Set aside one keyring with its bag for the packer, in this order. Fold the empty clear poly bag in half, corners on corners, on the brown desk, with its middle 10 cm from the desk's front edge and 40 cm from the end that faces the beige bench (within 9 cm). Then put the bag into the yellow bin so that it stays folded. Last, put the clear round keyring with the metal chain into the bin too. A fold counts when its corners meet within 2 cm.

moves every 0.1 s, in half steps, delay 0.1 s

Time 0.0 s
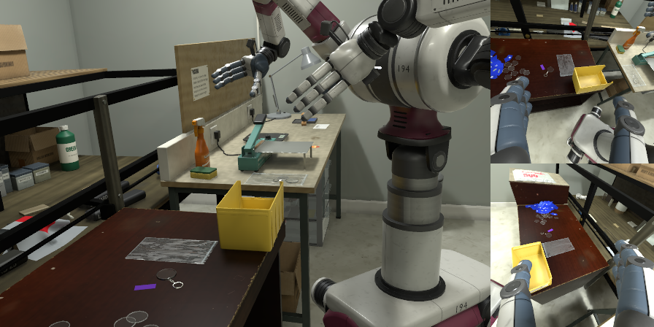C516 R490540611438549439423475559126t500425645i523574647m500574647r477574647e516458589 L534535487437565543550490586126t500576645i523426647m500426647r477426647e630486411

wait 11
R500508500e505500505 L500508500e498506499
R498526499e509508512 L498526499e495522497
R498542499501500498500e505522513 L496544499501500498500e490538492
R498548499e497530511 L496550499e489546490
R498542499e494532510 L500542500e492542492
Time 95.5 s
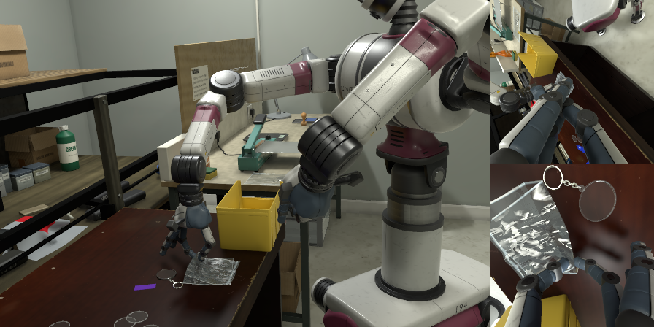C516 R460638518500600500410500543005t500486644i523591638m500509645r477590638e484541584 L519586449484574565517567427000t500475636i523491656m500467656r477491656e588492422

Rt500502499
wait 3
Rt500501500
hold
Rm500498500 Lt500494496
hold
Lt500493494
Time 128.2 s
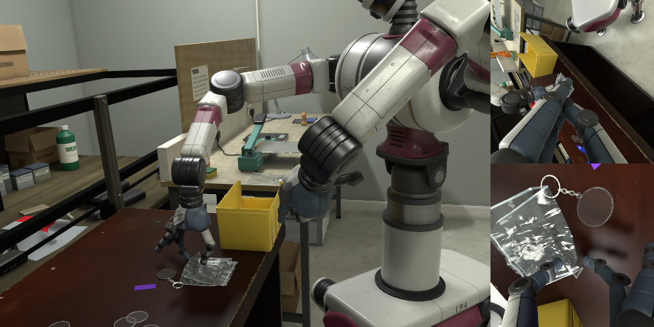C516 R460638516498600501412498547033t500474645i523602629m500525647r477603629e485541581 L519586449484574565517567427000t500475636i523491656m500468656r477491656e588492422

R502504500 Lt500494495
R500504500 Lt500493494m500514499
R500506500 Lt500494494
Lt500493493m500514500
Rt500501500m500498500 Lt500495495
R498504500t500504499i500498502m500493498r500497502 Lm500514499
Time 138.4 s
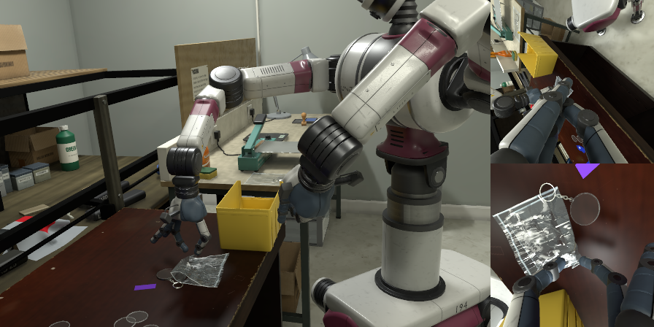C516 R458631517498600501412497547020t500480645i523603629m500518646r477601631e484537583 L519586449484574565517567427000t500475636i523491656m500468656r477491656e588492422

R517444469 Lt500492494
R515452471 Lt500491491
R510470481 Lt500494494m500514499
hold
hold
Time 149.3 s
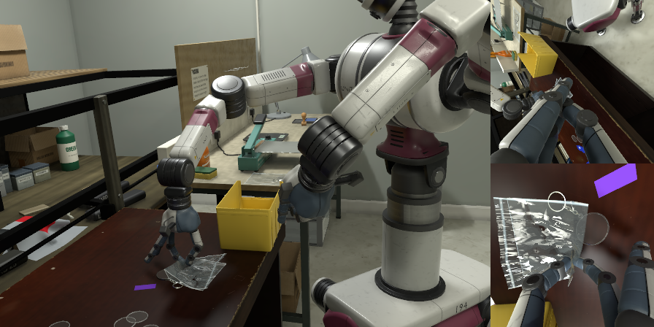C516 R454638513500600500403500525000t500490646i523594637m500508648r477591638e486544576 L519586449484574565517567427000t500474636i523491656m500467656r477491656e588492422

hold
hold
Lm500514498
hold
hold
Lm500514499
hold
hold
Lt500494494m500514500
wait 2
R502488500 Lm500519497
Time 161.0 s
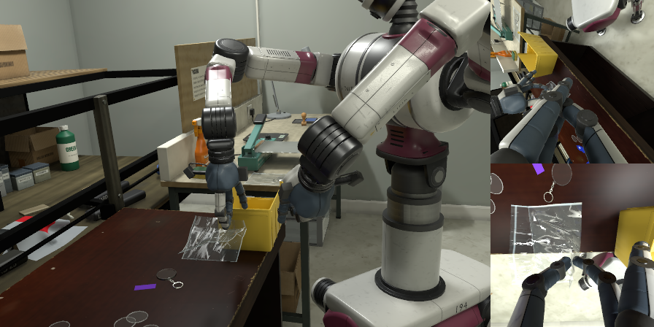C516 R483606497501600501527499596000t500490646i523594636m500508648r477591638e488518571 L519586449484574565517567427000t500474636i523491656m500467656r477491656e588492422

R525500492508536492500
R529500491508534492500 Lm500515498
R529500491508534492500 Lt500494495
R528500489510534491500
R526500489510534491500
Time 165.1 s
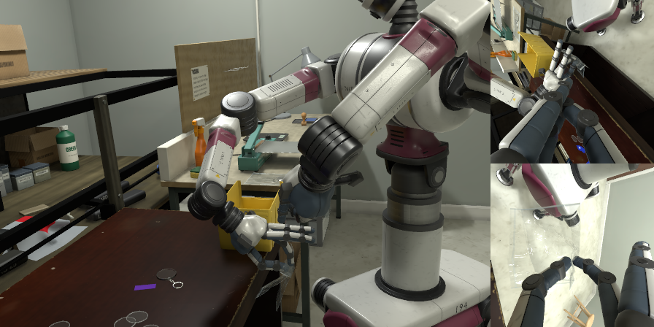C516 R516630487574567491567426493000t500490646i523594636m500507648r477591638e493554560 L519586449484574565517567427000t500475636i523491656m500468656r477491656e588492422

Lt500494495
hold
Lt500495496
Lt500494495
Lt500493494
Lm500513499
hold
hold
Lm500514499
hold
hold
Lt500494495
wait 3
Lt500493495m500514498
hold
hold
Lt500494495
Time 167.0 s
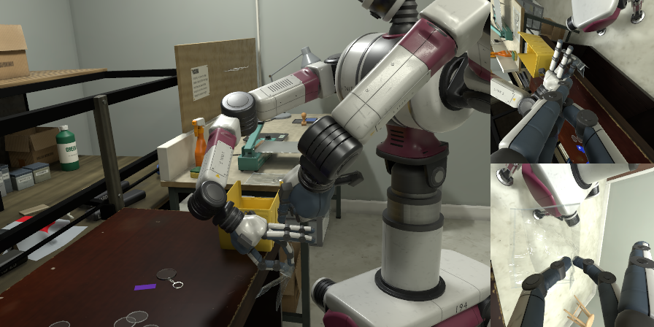C516 R516630487574567491567426493000t500490646i523594636m500507648r477591638e493554560 L519586449484574565517567427000t500475636i523491656m500467656r477491656e588492422

Lm500514499
hold
Lt500494494
Lm500515500
hold
Lm500515499
Lt500494495m500516498
Lm500518497
Lm500515498
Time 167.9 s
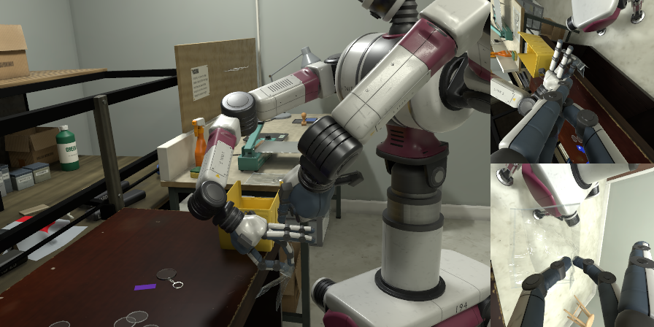C516 R516630487574567491567426493000t500490646i523594636m500507648r477591638e493554560 L519586449484574565517567427000t500475636i523491656m500467656r477491656e588492422

Lt500491492m500514499
Lt500494494
Lm500514499
Lt500494495
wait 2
Lt500493494
Lt500495496
Lt500493494m500514498
Lt500494495
Lm500514498
hold
Lt500494495m500514499
hold
R487498505
R471496509500500502500 Lt500494494m500514500
R460496512501500504500
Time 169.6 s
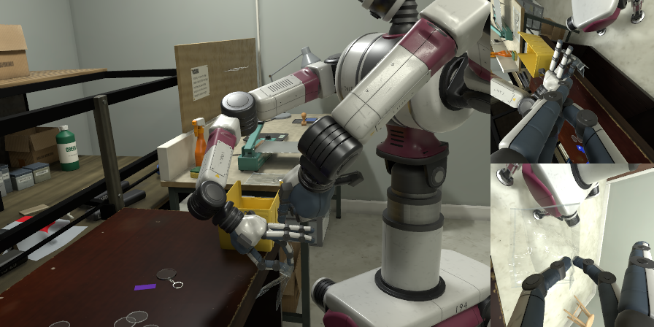C516 R516630487574567491566426493000t500490646i523594636m500507648r477591638e493554560 L519586449484574565517567427000t500474636i523491656m500467656r477491656e588492422

R456496513501500506500
R456496513502500508500 Lm500516499
R456496513502500510500 Lm500515499
R456496513502500514500 Lt500494495m500515498
R456496513501500518500 Lm500518497
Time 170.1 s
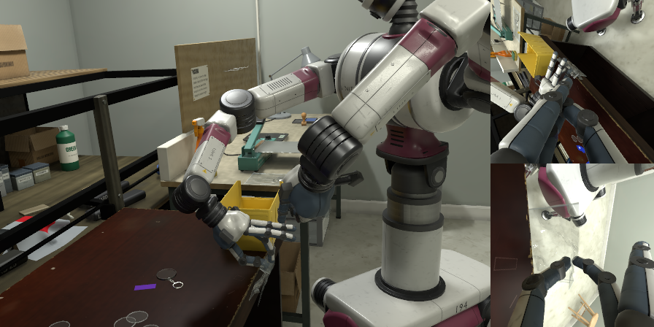C516 R504629491570571492571430492000t500490646i523594636m500507648r477591638e492552561 L519586449484574565517567427000t500475636i523491656m500467656r477491656e588492422

R458496513501500520500 Lt500492494m500514498
R458496513503500522500 Lt500491492
R458498513504500524500 Lt500493494
R458500513502500524500 Lt500494495
R458504515503500526500
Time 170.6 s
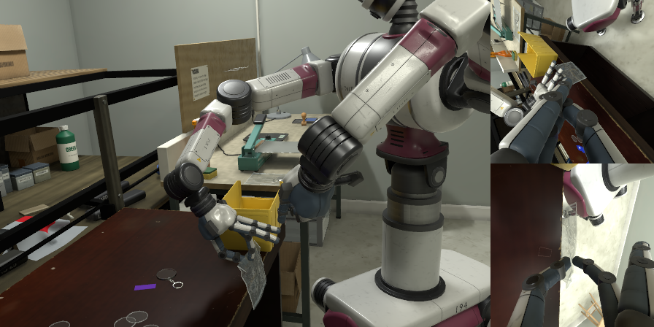C516 R492628495555583493583444490000t500490646i523594636m500508648r477591638e490545564 L519586449484574565517567427000t500474635i523491656m500467656r477491656e588492422

R458506515503500528500
R458508515505500528500
R460508514505500528500
R460508514503500528500 Lt500494495
R460508514503500528500 Lt500494496
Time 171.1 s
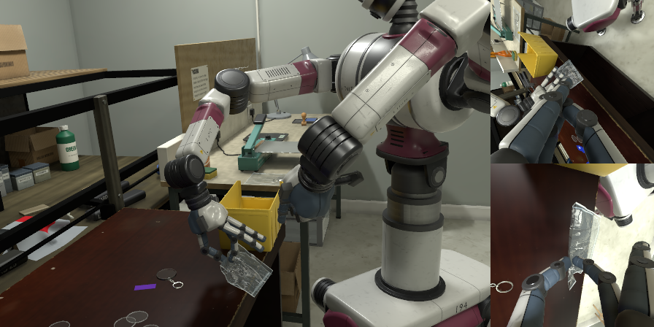C516 R480630499533594496594466489000t500490646i523594636m500508648r477591638e488538566 L519586449484574565517567427000t500474636i523491656m500467656r477491656e588492422

R460510512503500528500 Lm500514498
R462512512503500528500 Lt500494495
R464510511502500524500 Lm500514499
R470510512503500520500
R479506507503500514500 Lt500495495
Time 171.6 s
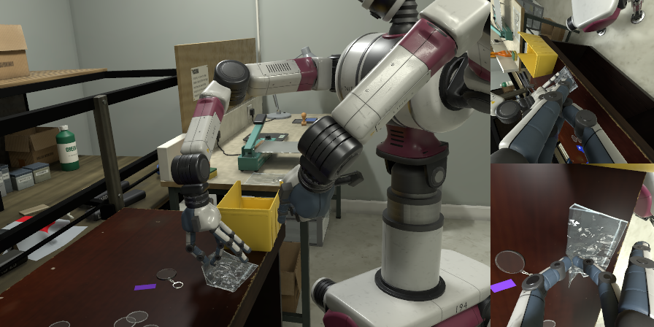C516 R469633502509600499599491488000t500490646i523594636m500508648r477591638e488533566 L519586449484574565517567427000t500474636i523491656m500467655r477491656e588492422

R492502502501500506500 Lm500515499
hold
Lt500494495
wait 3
Lm500515498
hold
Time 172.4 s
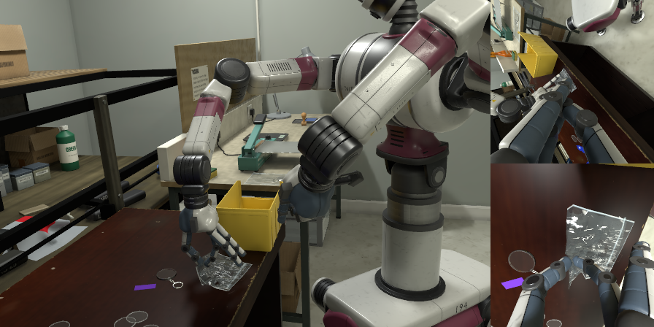C516 R467634503503600500599496488000t500490646i523594636m500508648r477591638e488532565 L519586449484574565517567427000t500474636i523491656m500467655r477491656e588492422

hold
Lm500514499
hold
hold
Lt500494494m500515500
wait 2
Lt500494494m500515499
Lm500515498
Lm500518497
Lt500493495m500514498
hold
Lt500492494
Lt500495495m500514499
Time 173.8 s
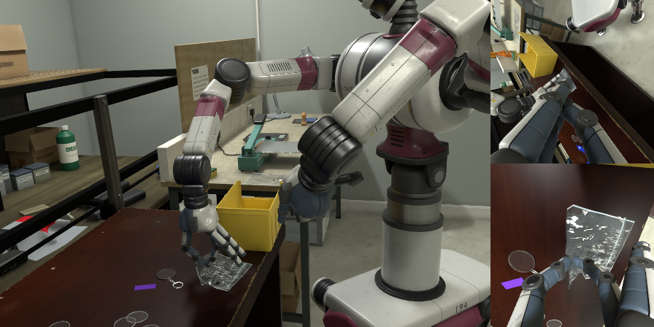C516 R467634503504600500599496488000t500490646i523594636m500508648r477591638e488532565 L519586449484574565517567427000t500474636i523491656m500467656r477491656e588492422

Lt500495494
Lt500495495
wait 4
Lt500493495
hold
hold
Lt500493494m500514498
Lt500495496
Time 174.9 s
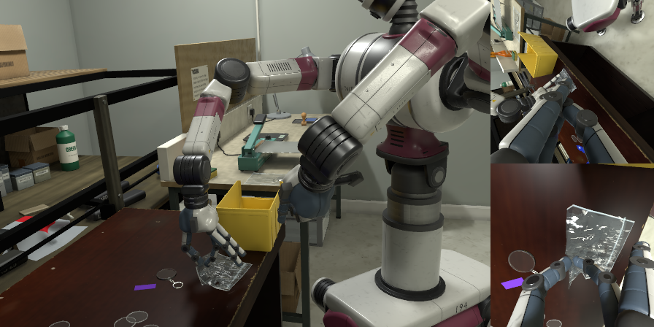C516 R467634503504600500599496488000t500490646i523594636m500508648r477591638e488532565 L519586449484574565517567427000t500475636i523491656m500467656r477491656e588492422

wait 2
Lm500514499
Lt500495495
hold
Lm500514500
Lt500495495
hold
Lm500515499
Lt500494495m500517497
Lm500514498
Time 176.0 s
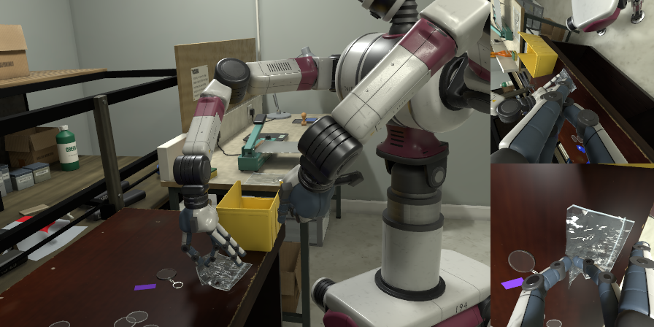C516 R467634503504600500599496488000t500490646i523594636m500508648r477591638e488532565 L519586449484574565517567427000t500476636i523491656m500467656r477491656e588492422

Lt500493495m500514498
Lt500493494m500513499
hold
Lt500494494
Lt500495495
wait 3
Lt500492494
hold
Lt500494496
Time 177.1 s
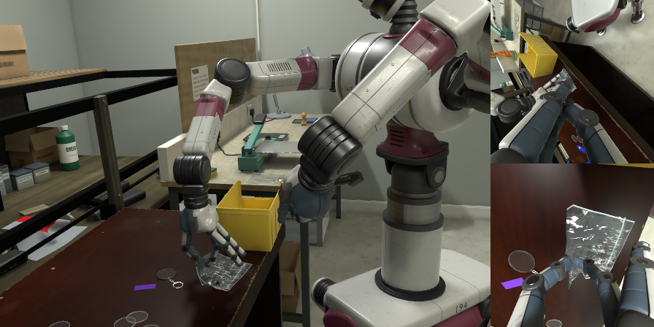C516 R467634503504600500599496488000t500490646i523594636m500508648r477591638e488532565 L519586449484574565517567427000t500475636i523491656m500467656r477491656e588492422

R500504500 Lt500493494m500514498
R498512500500500502500 Lt500493495
R498516500501500504500 Lt500491492
R498516500500500506500 Lt500494495
R500512500 Lm500514499
Rm500489496 Lt500494495
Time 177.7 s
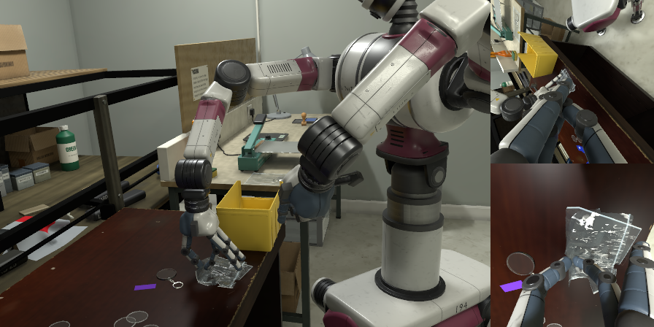C516 R466637503501600500599499488000t500490646i523594636m500508648r477591638e489533565 L519586449484574565517567427000t500474636i523491656m500467655r477491656e588492422

hold
hold
hold
hold
hold
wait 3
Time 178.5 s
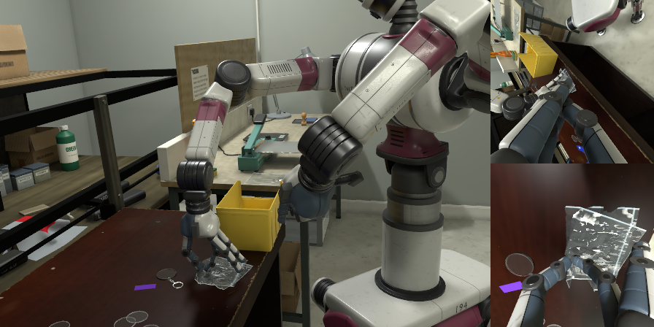C516 R466637503500600500599500488000t500490646i523594636m500507648r477591638e489533564 L519586449484574565517567427000t500474636i523491656m500467656r477491656e588492422

Lt500494495
Rt500505498i500503498m500491496
Rt500499499i500504497m500498498r500504497 Lm500515498
R500498500t500491499i500507494m500509498r500509493
R500494500t500488499i500505496m500513498r500511492 Lm500515499
R500490500t500488500i500504496m500513500
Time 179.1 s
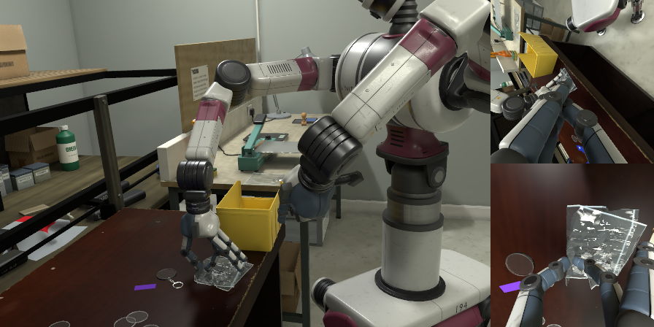C516 R466637503500600500599500488002t500488645i523598634m500508647r477595635e489533564 L519586449484574565517567427000t500474636i523491656m500467655r477491656e588492422

R500482500t500493500i500504496
R500474500 Lt500494494m500515500
R500470500 Lm500515499
R502468501 Lm500515499
R506466500 Lt500494494
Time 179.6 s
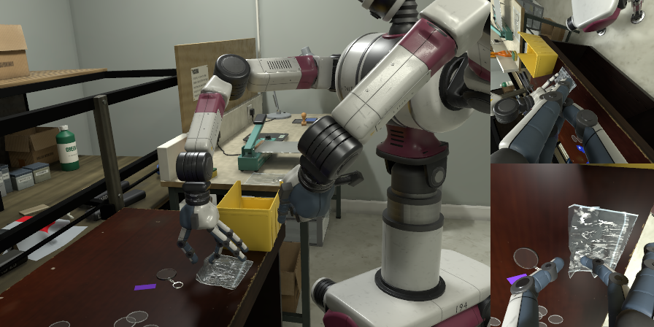C516 R466631503500600500599500488026t500478645i523603629m500521647r477602629e488529566 L519586449484574565517567427000t500475636i523491656m500467656r477491656e588492422

R512462499 Lt500494495m500518497
R519452495
R525450494 Lm500514498
R522458497 Lt500491492m500513499
R514472498 Lt500493494
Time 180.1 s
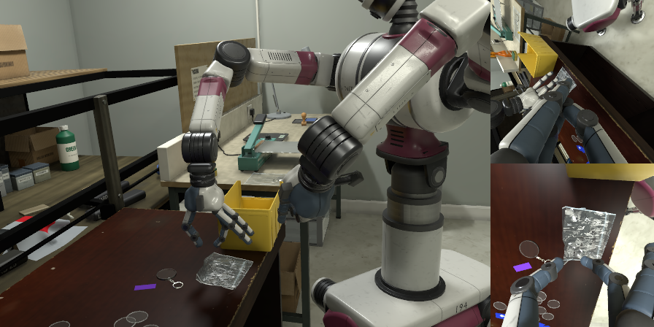C516 R470621502500600499599500488026t500477645i523603629m500521647r477602629e488520568 L519586449484574565517567427000t500475636i523491656m500468656r477491656e588492422

R506486500 Lt500494494
hold
R500500500 Lt500494495
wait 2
Lt500493494
Lt500495496
Lt500493494
Lt500494495
Lm500514498
hold
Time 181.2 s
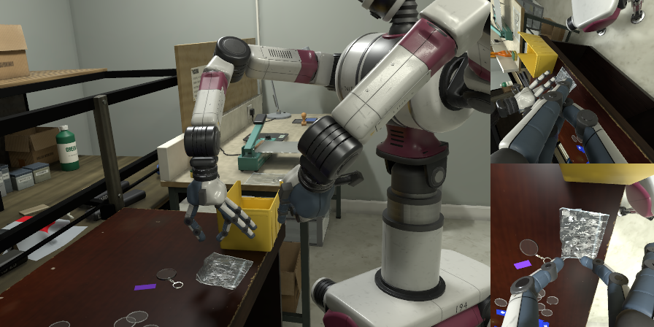C516 R472617502500600500599500488026t500477645i523603629m500521647r477602629e489518569 L519586449484574565517567427000t500475636i523491656m500467656r477491656e588492422

hold
Lm500514499
hold
hold
Lt500494494m500514500
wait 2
Lm500515499
Lt500493494
Lt500494495m500515498
Lm500518497
Lt500493494m500514498
Lt500494496
Lt500494495
Lt500493494m500514499
Lt500494495
Lt500495495m500514500
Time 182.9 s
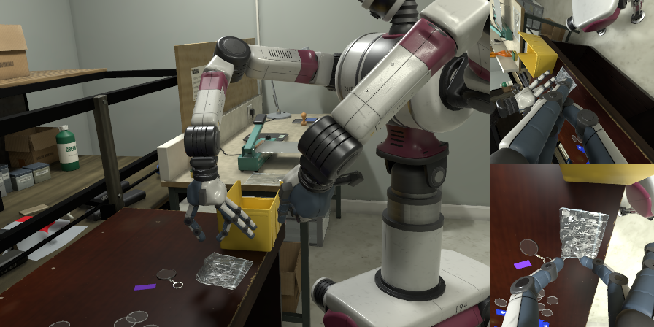C516 R472617502500600500599500488026t500477645i523603629m500521647r477602629e489518569 L519586449484574565517567427000t500475636i523491656m500467656r477491656e588492422

hold
Lm500514499
Lm500517497
Rt500505501i500494506m500499501r500494505 Lt500494495m500514498
Rt500520502i500469521m500496504r500469520
Rt500541497i500443527m500492507r500443526 Lm500513499
Rt500555485i500424521m500494507r500424521
Rt500544484i500435509m500491503r500434508 Lt500494495
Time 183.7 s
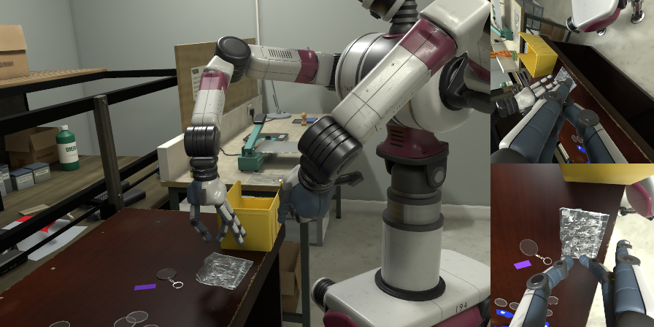C516 R472617502500600500599500488008t500493648i523577647m500519652r477576647e489518569 L519586449484574565517567427000t500476636i523491656m500468656r477491656e588492422

Ri500463500m500492501
Rt500519488i500484498m500487499r500480498
Rt500518486i500496499m500486500r500493499
Ri500500499m500486500
Rt500516486i500501500m500486499
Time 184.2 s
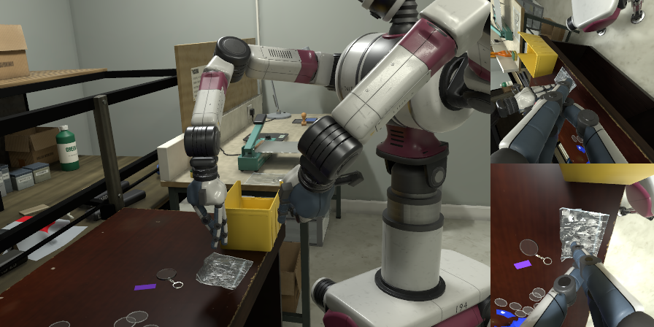C516 R472617502500600500599500488000t500521643i523506655m500532658r477511656e489518569 L519586449484574565517567427000t500475636i523491656m500468656r477491656e588492422

Rt500516486i500501500m500488500
Rt500516485i500501500r500499500 Lt500494496
R500500500500498500500t500516485i500501500m500487500
R500500500500472500500t500514486i500505501m500487500
R500500500500434500500t500516484i500507502m500488500 Lt500494494
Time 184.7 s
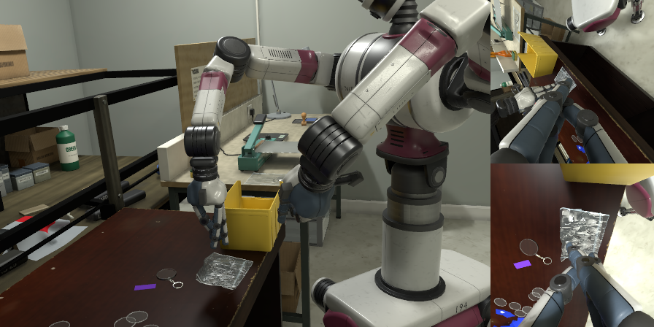C516 R472617502500600500600500491000t500522641i523499653m500535658r477510656e489518569 L519586449484574565517567427000t500475636i523491656m500467656r477491656e588492422

R500500500500408500500t500514487m500490500 Lt500495495
R500500500500402502500t500512489m500490500 Lt500495495m500514499
R500500500500402502500i500501500
R500500500500402500500i500501500m500491500
R500502500500402500500t500512490i500502500
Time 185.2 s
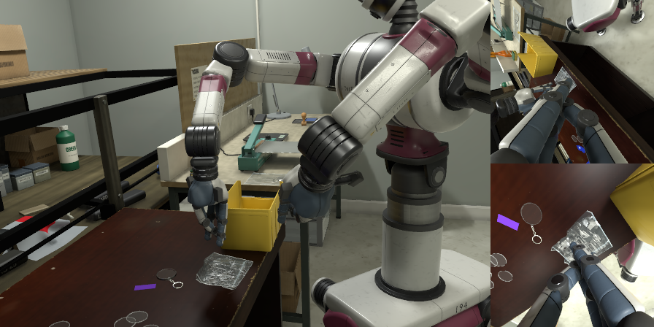C516 R472617502500600500580500561000t500521641i523505655m500534658r477509656e488521571 L519586449484574565517567427000t500475636i523491656m500468656r477491656e588492422

R500502500500402500500i500505501m500492499
R502500500500402500500m500492499
R502500500500402500500t500511491m500492499
R500500500500402500500i500501500m500491498 Lt500494496m500514498
R498500500500402500500t500512490
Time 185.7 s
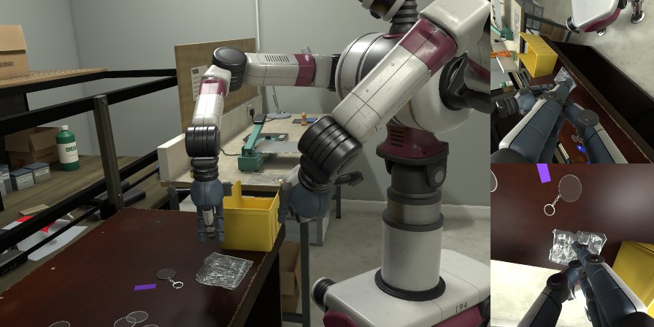C516 R472617502500600500493500600000t500519642i523509656m500533658r477509656e487524573 L519586449484574565517567427000t500475636i523491656m500468656r477491656e588492422

R500500500500402500500t500510491m500494498
R500500500500402500500t500510491m500491498 Lt500494494m500513499
R500500500500402500500t500509491m500489499 Lt500495495
R500500500500402500500 Lt500495495m500514500
R500500500500430500500t500509491
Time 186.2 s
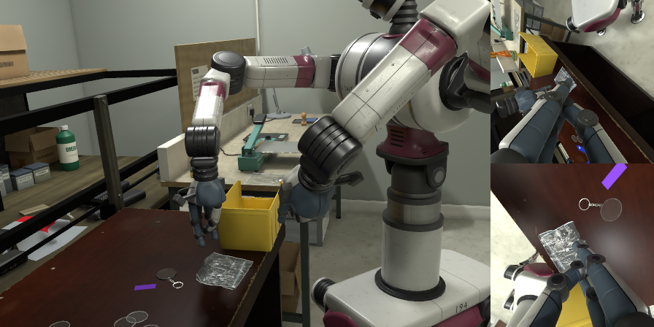C516 R472617502500600500418500557000t500524638i523509655m500532656r477509656e486527574 L519586449484574565517567427000t500475636i523491656m500467656r477491656e588492422

R500500500500470500500t500507493 Lm500514499
R500500500t500507492m500490500
R500500500500500500500t500509492 Lt500494495
Rt500507493
Lm500513498
Rt500509492m500490500
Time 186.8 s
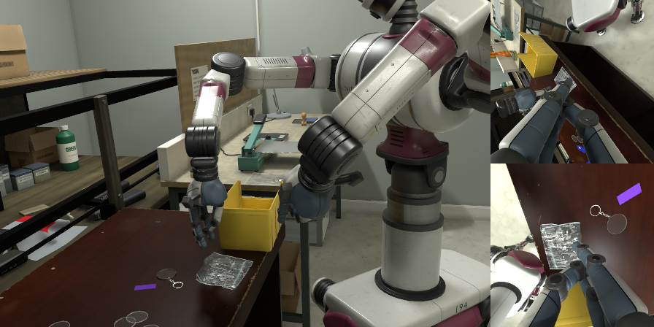C516 R472617502500600500407500537000t500523637i523509655m500532657r477509656e486528574 L519586449484574565517567427000t500476636i523491656m500468656r477491656e588492422

Rt500508492m500489500 Lt500494496m500513498
Rt500510491m500491500 Lt500494495
Lm500513499
Rt500508493m500490499e498518509
Rt500510491e495530514
R497504503501498504500t500508493 Lt500495495m500514500
R491510506503494512500t500507494
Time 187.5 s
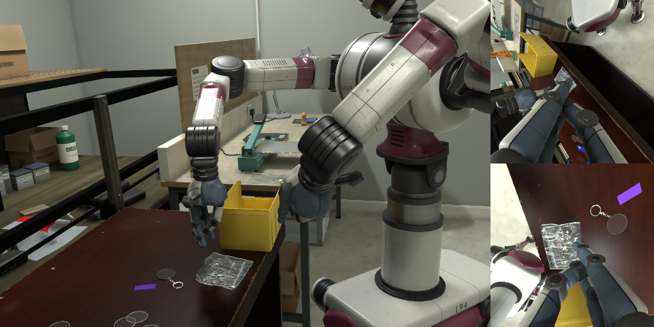C516 R472617502500600500407500537000t500523637i523509655m500532657r477509656e485531576 L519586449484574565517567427000t500475636i523491656m500467656r477491656e588492422

R486514510505490519500t500509493m500490499
R483520515507488527500t500508493 Lm500514499
R480524518508486531500t500509492m500491499
R478524518508486531500m500490499 Lt500492494m500516497
R477524516508486531500
